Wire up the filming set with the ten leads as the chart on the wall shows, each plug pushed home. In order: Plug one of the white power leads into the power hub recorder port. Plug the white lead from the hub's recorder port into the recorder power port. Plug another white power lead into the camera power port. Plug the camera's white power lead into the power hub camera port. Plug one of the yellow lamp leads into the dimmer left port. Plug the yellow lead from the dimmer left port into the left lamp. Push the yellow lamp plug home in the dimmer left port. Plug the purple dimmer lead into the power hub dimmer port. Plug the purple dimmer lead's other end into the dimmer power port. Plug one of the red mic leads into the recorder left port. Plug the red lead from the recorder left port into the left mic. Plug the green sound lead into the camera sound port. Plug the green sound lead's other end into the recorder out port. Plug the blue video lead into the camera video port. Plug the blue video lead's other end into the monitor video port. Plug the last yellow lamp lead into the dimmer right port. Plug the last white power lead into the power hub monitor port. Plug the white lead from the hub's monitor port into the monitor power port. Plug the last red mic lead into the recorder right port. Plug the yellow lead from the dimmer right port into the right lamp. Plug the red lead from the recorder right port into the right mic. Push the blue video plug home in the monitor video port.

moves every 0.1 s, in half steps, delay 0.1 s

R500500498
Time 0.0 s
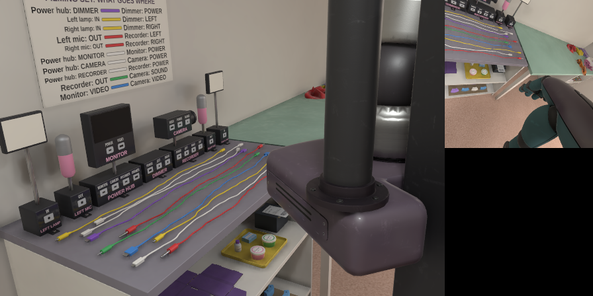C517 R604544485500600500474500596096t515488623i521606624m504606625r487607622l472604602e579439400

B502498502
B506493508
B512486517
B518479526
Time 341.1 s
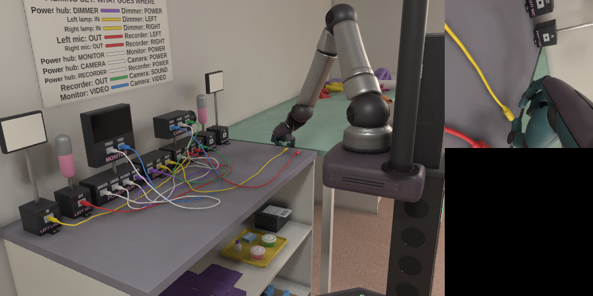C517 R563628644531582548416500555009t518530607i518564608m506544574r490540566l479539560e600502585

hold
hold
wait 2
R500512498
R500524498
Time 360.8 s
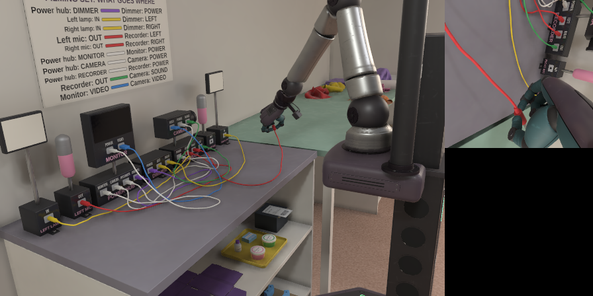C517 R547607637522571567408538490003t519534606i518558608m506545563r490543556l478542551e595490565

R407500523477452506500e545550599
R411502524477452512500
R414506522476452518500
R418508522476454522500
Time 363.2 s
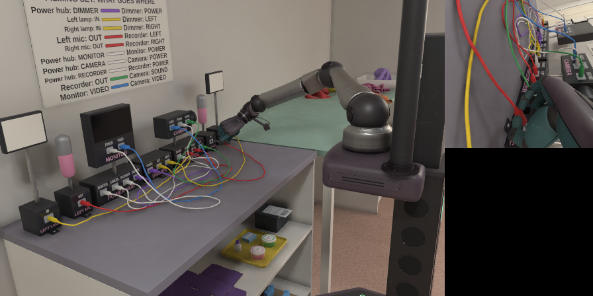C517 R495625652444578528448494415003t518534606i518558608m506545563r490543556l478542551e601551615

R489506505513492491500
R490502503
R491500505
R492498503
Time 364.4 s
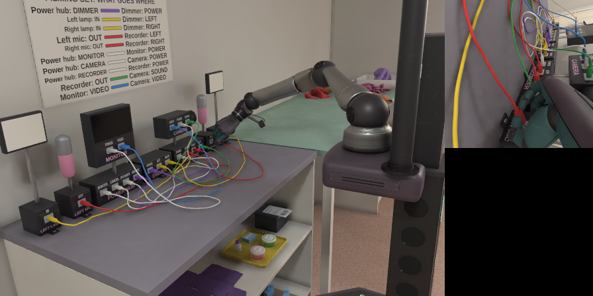C517 R492625655447579531451501413003t519534606i518558608m506545563r490543556l478542551e596550614

hold
hold
R500498498502500502500t499508496i502490495m500500501
R498498500t500511494i503488493
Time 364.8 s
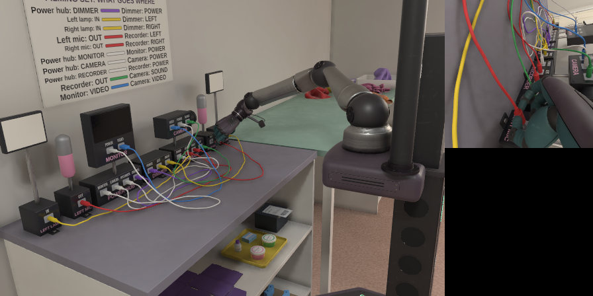C517 R492624655446579531451501413003t518533606i518558608m506545563r490543556l478542551e596550614

R492498503503500506500
R485498507503500506500t500514493i500486491
R479498506505498509500t501517491i496486491m500500499
R477498506t501520489i496484489
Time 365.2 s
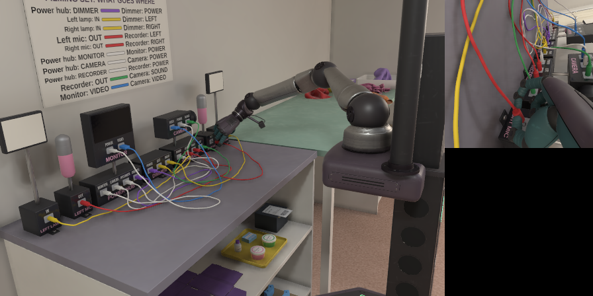C517 R491624656444577532451501413003t518533606i522557608m506545563r490543556l478542551e596551614

R475498510505498507500t502522487i501480486
R481498510504500504500t502525483i504478483
R481496510t502527481i504476481
R479496512i505476482
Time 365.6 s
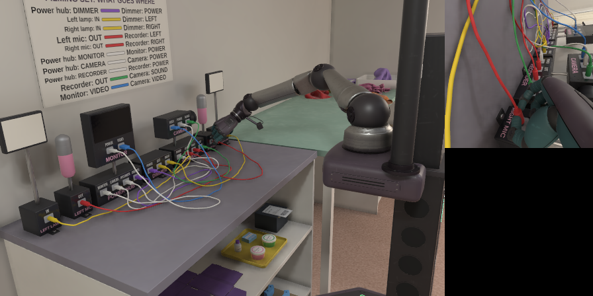C517 R488624656442575533451501413003t520533607i519557607m506545563r490543556l478542551e594553615

R479496514
R479498512
R481498512
R481498512
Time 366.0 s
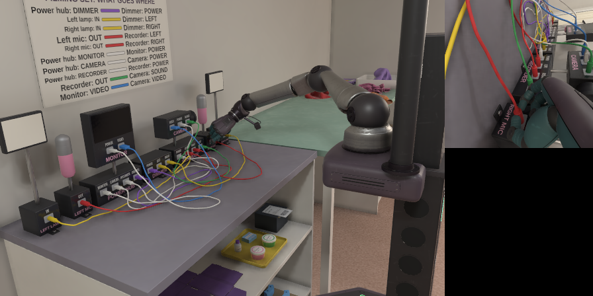C517 R486624658442574533452501413003t521534607i519557607m506545563r490543556l478542551e592554614

hold
hold
hold
hold
R494498503
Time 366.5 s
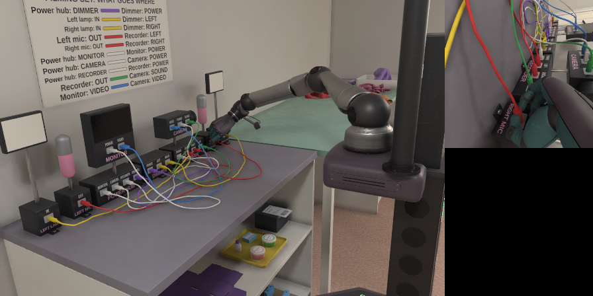C517 R486624658442574533452501412002t522534606i519557607m506545563r490543556l478542551e591555614

R500498498t499521487i504481487
Rt499508497i501493497
R500498498t500499500i500501500
Rt501496501i500503500
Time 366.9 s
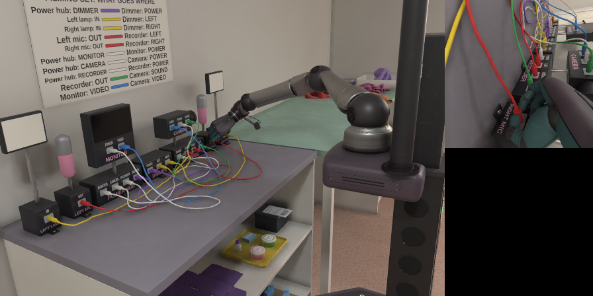C517 R486624658442574534451501413003t522533606i519557608m506545563r490543556l478542551e592554615

Rt500495501i499505500
Rt497495501i499507500m500499505r500500503l500500503
Rt496497499i499504500m500499506r500499504l500499503
Rt497501499m500500506r500498507l501498506
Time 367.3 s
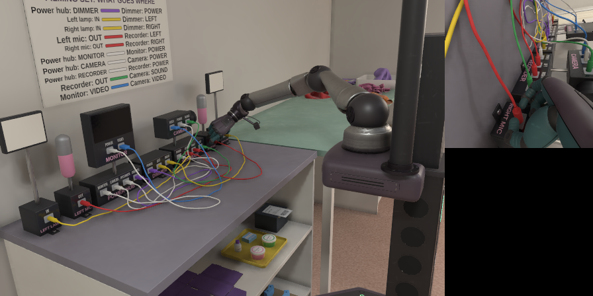C517 R485624658442574534451501413011t520528607i518564608m506544567r490542559l478541553e592554615

R502496498t498502499m500500506r500499504l500499503
R504494496m500500505r500501503l500500503
R507490495t499501500m500499504r500500502l500500502
R517480488m500500502
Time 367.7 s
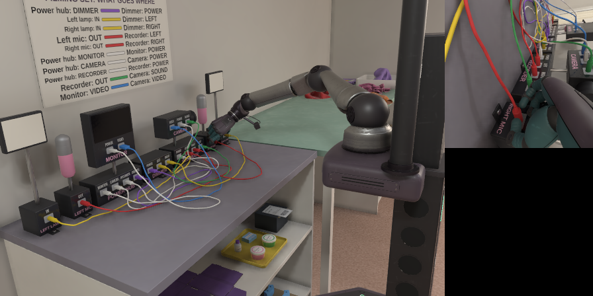C517 R486624658442574534451501413009t518529606i518564608m506544573r490542563l478540557e593554614

R528466481
R547444468r500499501l500500501
R564426458t499494500i499506500r500499501
R579412449t497485502i498515501r500499501
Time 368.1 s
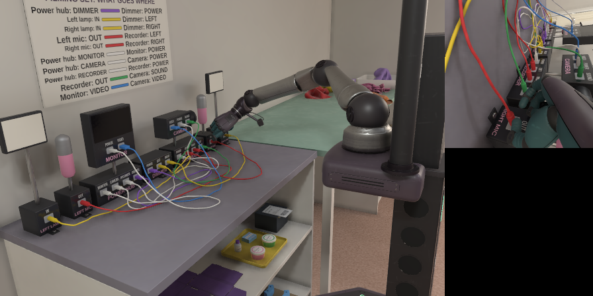C517 R492617654442574534451502413011t518529606i517566608m506544574r490540565l478540559e600546614

R588406444t497488501r500500501l501499501
R590404440t499491500i499508500
R590402440t500497500e589406448
R588406442e582412443
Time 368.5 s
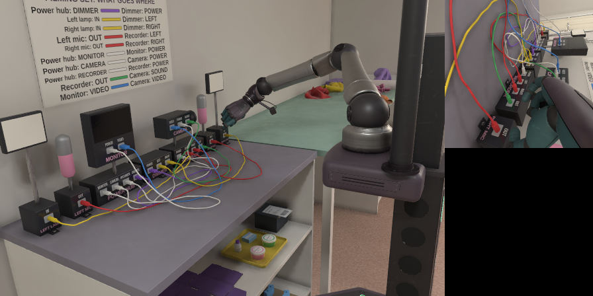C517 R505602646442574534451502413031t516515607i516579608m506544574r490540566l479539560e615532607

R582410445e574420441
R569426454e561436448
R552442463e546454456
R532466477e527472472
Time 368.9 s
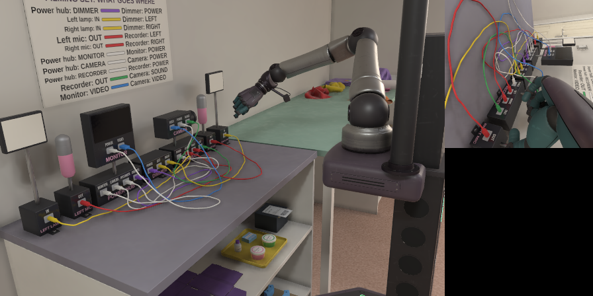C517 R516590638442574534451502413031t516515608i516579608m506544574r490540566l479539560e626520599

hold
R507492493
hold
hold
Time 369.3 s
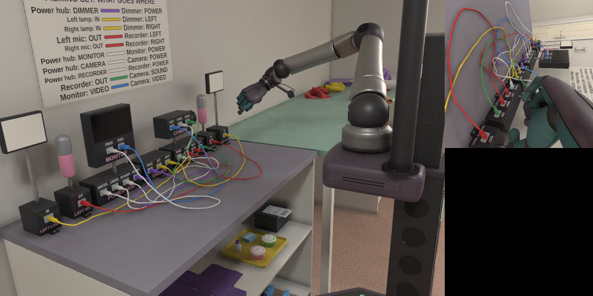C517 R518588637442574534451501413031t516515608i516579608m506544574r490540566l479539560e628518597

hold
R490498481t501504499i501494500
R474496459500500502500t502511499i502488500
R453494425496500504500
R437494402493502505500t501510499
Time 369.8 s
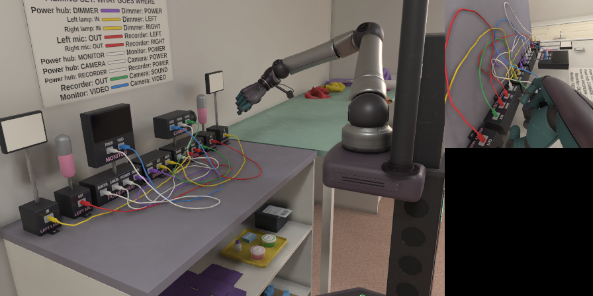C517 R515588632441574533451501413018t517524607i517569608m506544574r490540566l479539560e627517596

R427494383491502505500i500495500
R420494374491502505500t500504500
R418492368489502507500t499498500i500496499
R416492367489502507500t500505497i502488495m500500498r500500498l500501498
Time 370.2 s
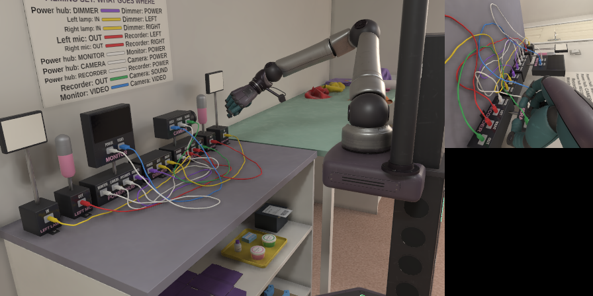C517 R503587614440574531450495414010t517529607i518564608m506544574r490540566l479539560e622515596

R418492368489502507500t500501499i500498499m500500501r499500500l500500499
R416492367489502507500t501510496i501492496m500500499r500500499l500500498e442492502
R416492367489502509500t500499501i499506502m500500501r500500501l500500501e435496504
R416492367489502509500t500498502i499505502m500500501
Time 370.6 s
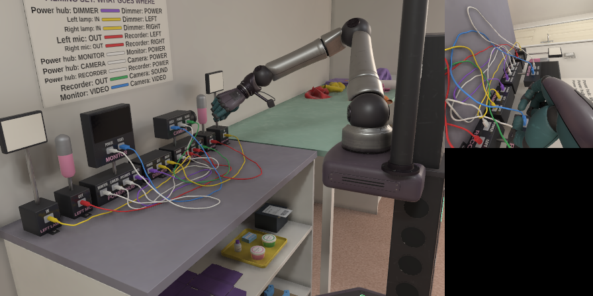C517 R489586594437573527449488415000t518535604i519557605m506544573r490540565l479539558e613514596

R418494368489502509500
R418494368489504507500
R418494368489502507500
R418492368489502507500
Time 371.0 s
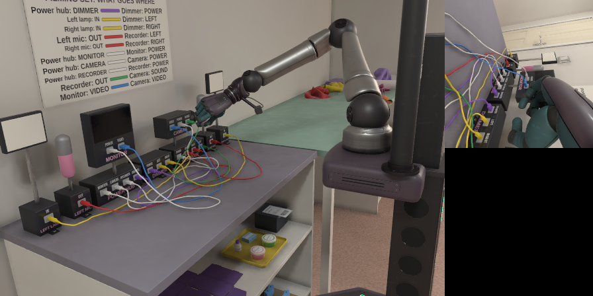C517 R475585574435572524448481416007t517531607i518563608m506544574r490540566l479539559e601514597

R418492368489502507500
R418492368489502509500
R416494369489504509500
R412494373489504509500
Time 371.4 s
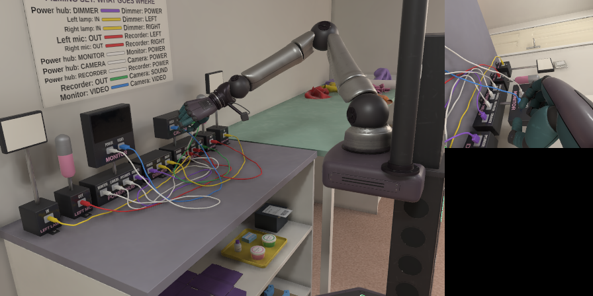C517 R462584553433571521448475418007t517531607i518563608m506544574r490540566l479539559e585516596

R403494384491502507500
R390494405
R382500457
R378506513
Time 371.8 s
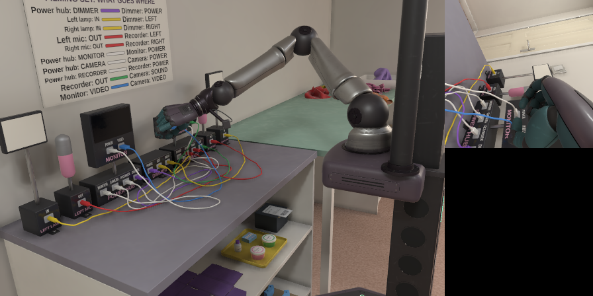C517 R445584538431570519448470420007t517531607i518563608m506544574r490540566l479539560e566518589

R381518551
R385528565
R404532557
R426530543e445548487
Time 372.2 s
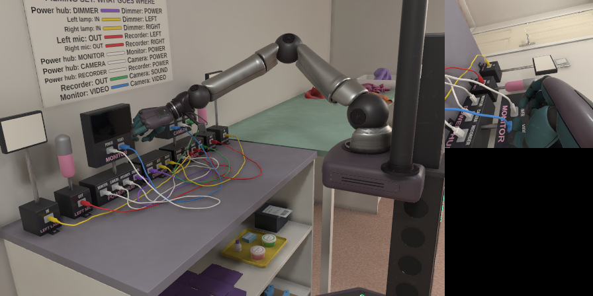C517 R427587546431570518448470420007t517531607i518563608m506544574r490540566l479539560e554526585

R455520526e465530489
hold
hold
hold
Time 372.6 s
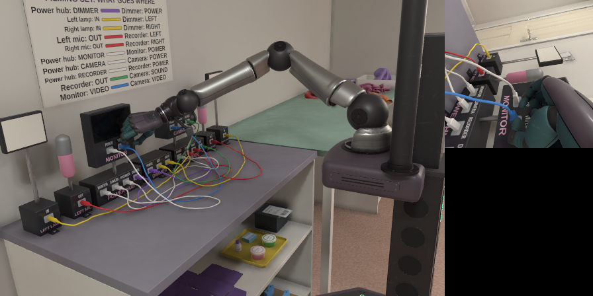C517 R421590549431570519448470420007t517531607i518563608m506544574r490540566l479539560e550529584

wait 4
R504496502
hold
hold
R504504502498500500500
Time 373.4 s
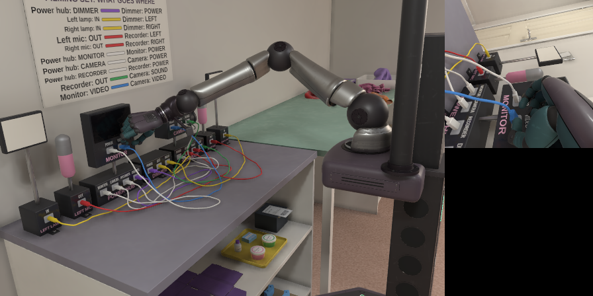C517 R421590550431570519448470420007t517531607i518563608m506544574r490540566l479539560e550529584

R504510500498502502500
R502516500
R500516498
R500514498
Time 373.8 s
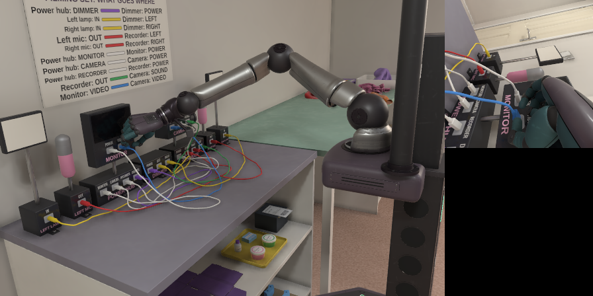C517 R421592549430569518448469421007t517531607i518563608m506544574r490540566l479539560e550532586

R500510498
hold
hold
hold
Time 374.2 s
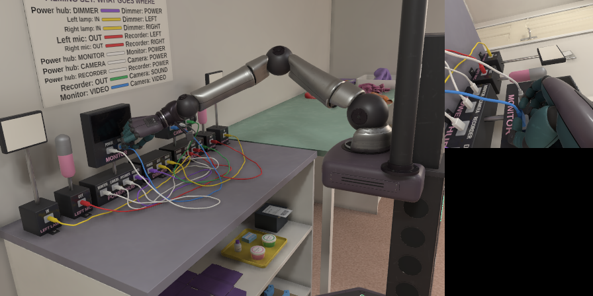C517 R420594549430569519448469421007t517531607i518563608m506544574r490540566l479539560e549533586

hold
R504498498t500505500i500495500
R504498496
R502498496
Ri500495500
Rt500501500i500495500
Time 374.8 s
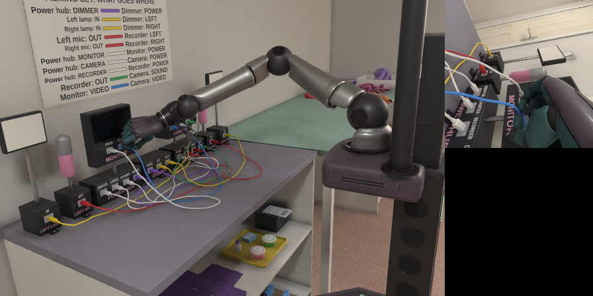C517 R421594549430569519448469421000t517536607i518559608m506543574r490540566l479539560e549533586

R500498500t500498500i500495500
R500496502t500496500i500497500
R497494506t501504497i501495497m500500499r500500499l500500499
R495494510t501511494i502490493m500500497r500500497l500500497
